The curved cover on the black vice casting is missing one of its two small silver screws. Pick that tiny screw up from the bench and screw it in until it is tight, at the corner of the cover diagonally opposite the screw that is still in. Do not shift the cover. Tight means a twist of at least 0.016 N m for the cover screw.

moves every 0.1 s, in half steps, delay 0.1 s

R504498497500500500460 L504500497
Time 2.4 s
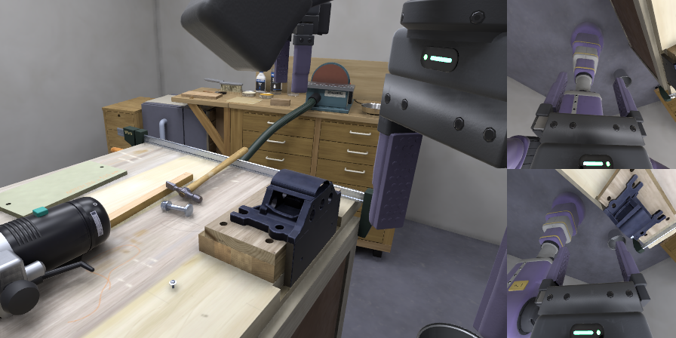C522 R514519367500600500480500598068e567484384 L523527285500600500480500598068e549500239

R506510501501504503460
R511526504499510506460
R516544509499516511460
R517560511499522513500
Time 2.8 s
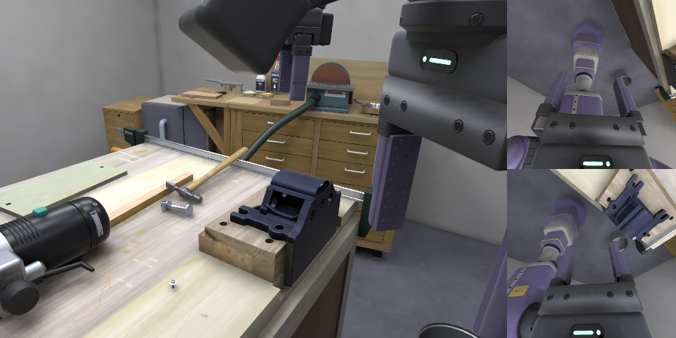C522 R514522367498600500484500599049e568486386 L523527284500600500480500598068e549500239

R512566511498524515500
R509564509499522513500 L504498497
R505562507499520513500e484644509
R497570505500524516500e484650496
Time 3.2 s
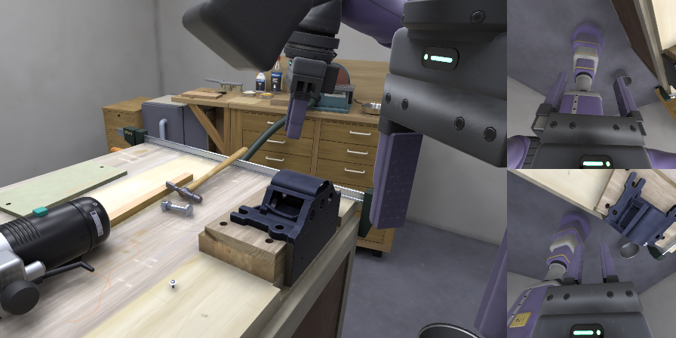C522 R516536370487599500500500600024e572504393 L523527285500600500480500598068e549500239

R491586509502530517500e509602491
R479586509506532519500e519554494
R467580507506532519500e507524495
R453576502506532519500e488510493
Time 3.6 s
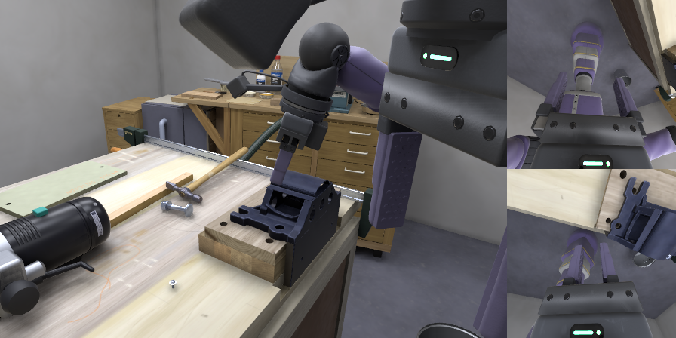C522 R511556372473596506524500597024e572529392 L523526284500600500480500598068e549500239

R443568500507532520500e470520484
R432562499507524516500e455544466
R424562492504514509500
R421562491
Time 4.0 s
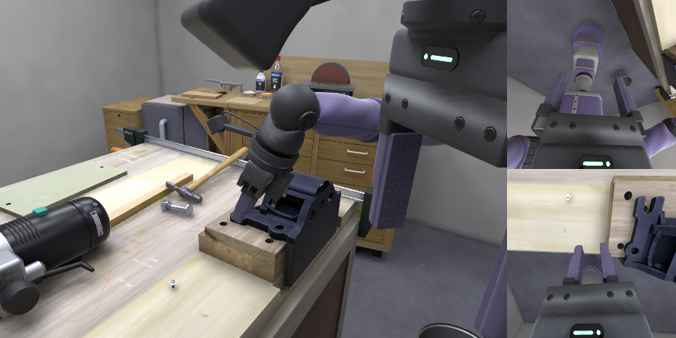C522 R499569372465592516542500591024e566535388 L523527284500600500480500598068e549500239

R419562490
R427558492
R440554497
R456548501
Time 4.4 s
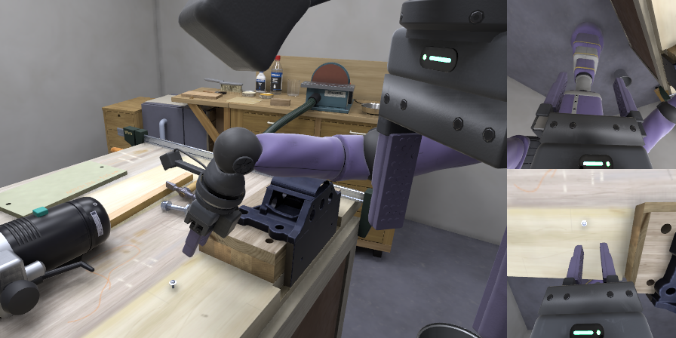C522 R479585369464592517544500590024e553544374 L523527284500600500480500598068e549500239

R469540503
R479530505
R488522505
R500512504
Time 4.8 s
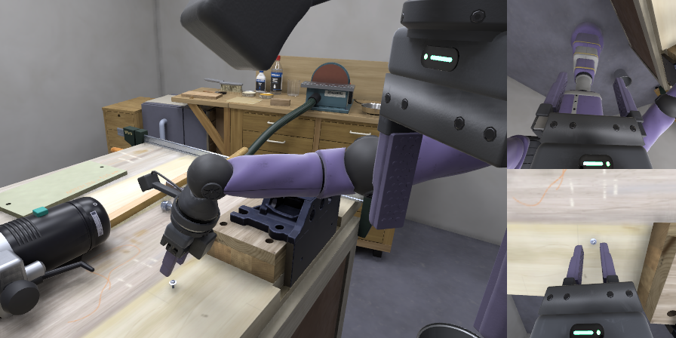C522 R472593369464592517544500590024e546545364 L523527284500600500480500598068e549500239

R505504503
hold
hold
hold
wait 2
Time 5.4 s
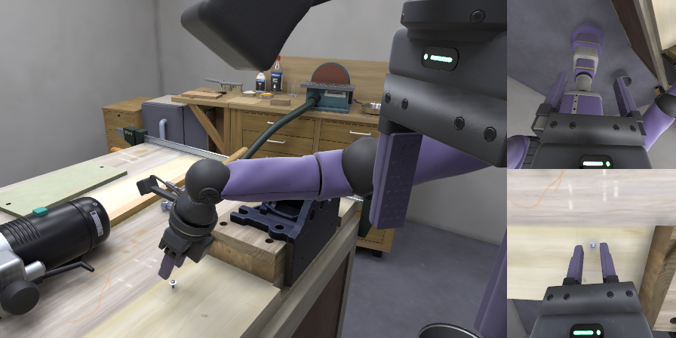C522 R471595370464592518544500590024e545545363 L523527284500600500480500598068e549500239

R510496499
R511494497
hold
hold
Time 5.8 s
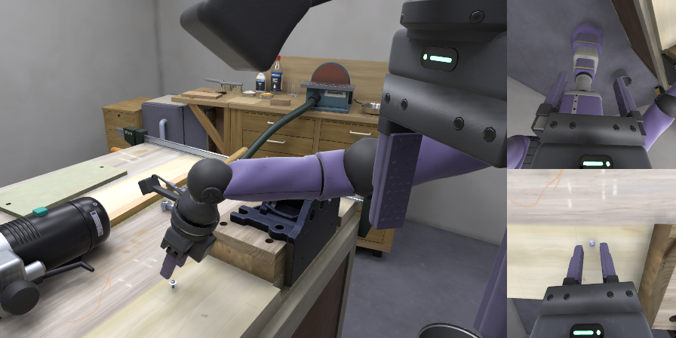C522 R472594370464591518544500590024e545545364 L523527284500600500480500598068e549500239

hold
R504510497
R503522499
R503524499
R505520498
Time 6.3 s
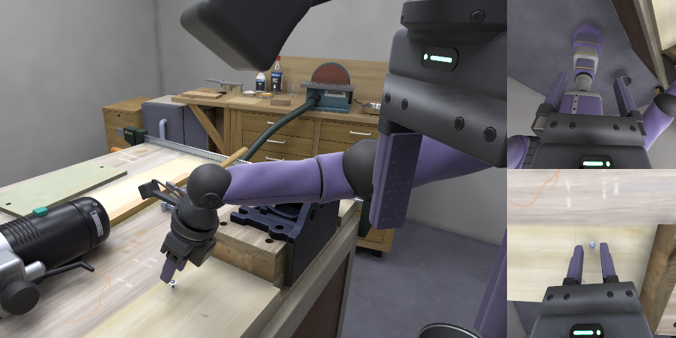C522 R471597370464592518544500590024e545546362 L523527284500600500480500598068e549500239

R506516497
R505510498
R505502498
hold
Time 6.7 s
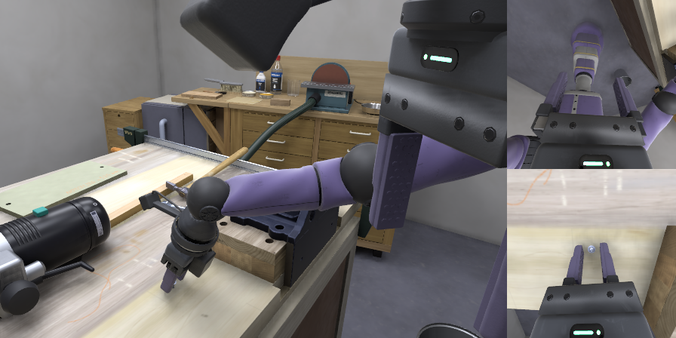C522 R471602370464592518544500590024e544546360 L523527284500600500480500598068e549500239

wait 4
R506496497
hold
hold
hold
R505496498502500501496
hold
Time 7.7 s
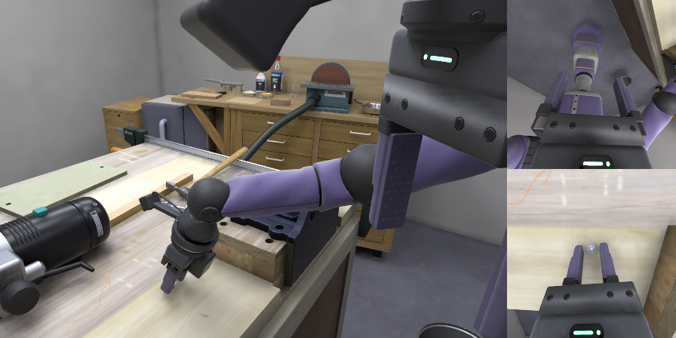C522 R471602370464591518544500590024e544546360 L523527284500600500480500598068e549500239

R505496498500500500496
hold
R506496497500500500496
R506496497
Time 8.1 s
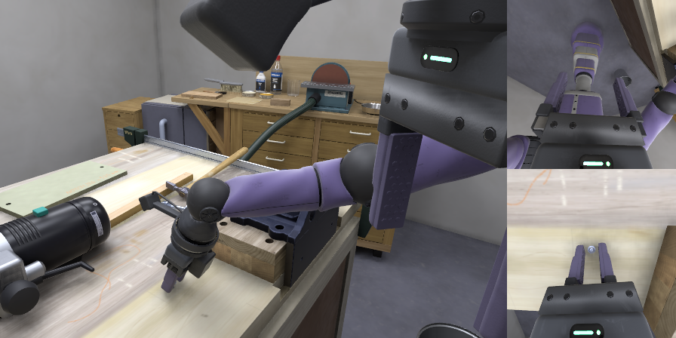C522 R471602370464591518544500590020e544546360 L523527284500600500480500598068e549500239

R505496498500500500496
R505496498499500502496
R506496497499500502496
R505496498500500500497
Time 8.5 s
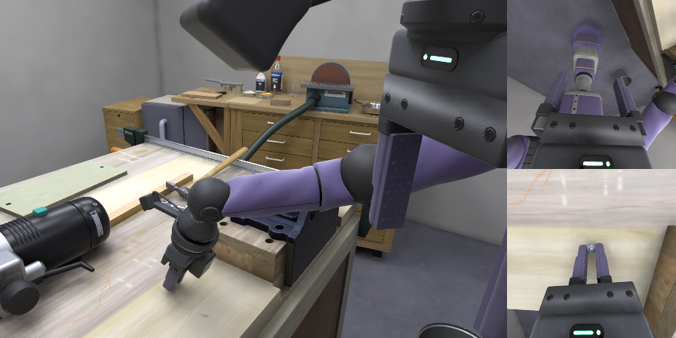C522 R471602370463591518544500590011e544546361 L523527284500600500480500598068e549500239

hold
R505496496502500501497
R506492497502502501500
R507484499500506500500
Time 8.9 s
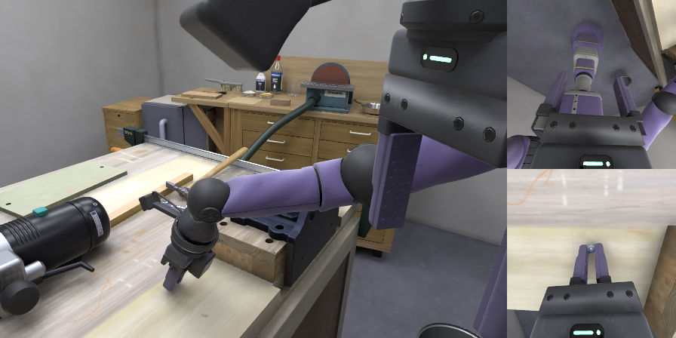C522 R471601370464591518544500590010e544546360 L523527284500600500480500598068e549500239

R506474501500512500500
R508464502500518500500
R511456504500526500500
R516450509500532500500
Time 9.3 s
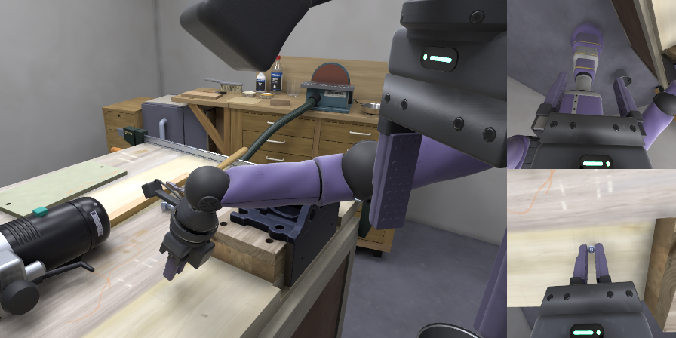C522 R472595370466591522554500584010e545546362 L523527284500600500480500598068e549500239

R519448511500536500500
R522448514500536500500
R525448516500536500500
R530450521500536500500
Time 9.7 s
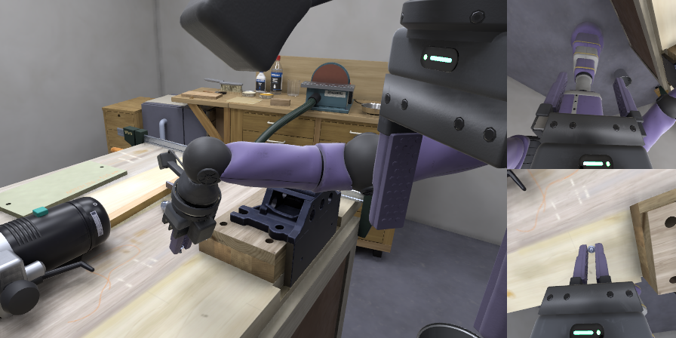C522 R475586373472591529572500570010e545544364 L523527284500600500480500598068e549500239

R533454523500536500500
R535458524500536500500
R536460526501536498500
R537462527501536498500
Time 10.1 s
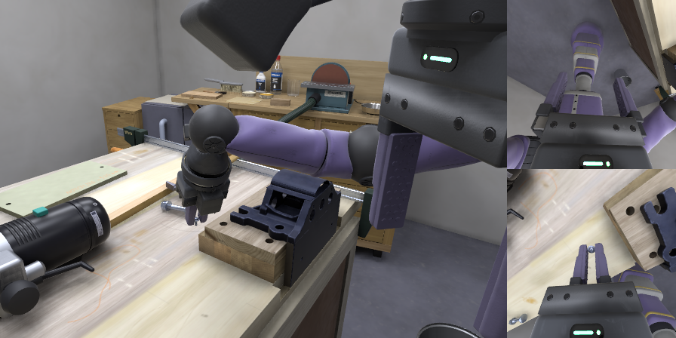C522 R481575379481591536589501545010e546542368 L523527284500600500480500598068e549500239

R541466529500536500500
R543468530500536500500
R543472533501536498500
R544474531501536498500e505484516
